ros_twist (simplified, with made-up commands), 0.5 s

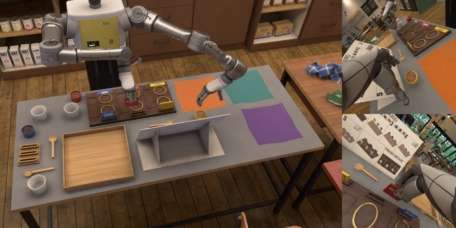R 568 98 972, 5 -1 -100, 100 -1 5, 1, tips 17 42 135, 26 59 135, 8 59 136, -11 47 60. L 665 494 973, 0 0 -100, 1 100 0, 104, tips 9 10 133, 25 -112 135, 6 -113 135, -11 -113 131. Base. Camera 1811 -68 2231, -64 20 -74, 26 97 3

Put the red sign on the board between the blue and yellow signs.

right_twist: {linear: {x: -0.007, y: 0.050, z: -0.090}, angular: {x: 0.01, y: 0.01, z: 0.01}}
right_gripper: {position: 0.000}
right_thumb: {thumb_x: 0.002, thumb_y: 0.000, thumb_z: 0.001}
right_index: {index_x: 0.000, index_y: 0.000, index_z: 0.000}
right_middle: {middle_x: 0.000, middle_y: 0.000, middle_z: 0.000}
right_ring: {ring_x: 0.000, ring_y: 0.000, ring_z: 0.000}
left_twist: {linear: {x: 0.000, y: -0.001, z: 0.001}, angular: {x: 0.00, y: 0.00, z: 0.00}}
left_gripper: {position: 0.104}
left_thumb: {thumb_x: 0.000, thumb_y: 0.000, thumb_z: 0.000}
left_index: {index_x: 0.000, index_y: 0.000, index_z: 0.000}
left_middle: {middle_x: 0.000, middle_y: 0.000, middle_z: 0.000}
left_ring: {ring_x: 0.000, ring_y: 0.000, ring_z: 0.000}
cmd_vel: {linear: {x: 0.000, y: 0.000}, angular: {z: 0.000}}
